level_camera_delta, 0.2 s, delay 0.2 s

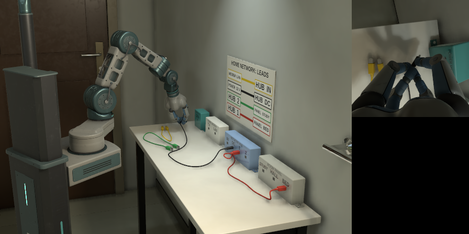R 24 620 2090, 24 93 30, 79 0 -62, 2, tips 0 -9 159, 28 0 158, 0 11 159, 8 0 143. Base. Camera 666, 0 28 96, 100 0 0

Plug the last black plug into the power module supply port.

R505497500510530489498t500505497i499500500m500491495r499500501 B500500500
